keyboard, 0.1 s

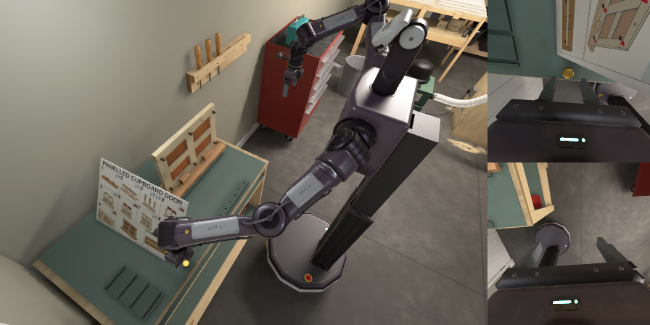R 269 720 1108, 0 100 0, 50 0 87, 110. L -175 970 335, 1 100 0, 50 0 86, 46. Base. Camera 1050, 4 76 64, 100 -5 0

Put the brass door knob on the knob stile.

L> f1
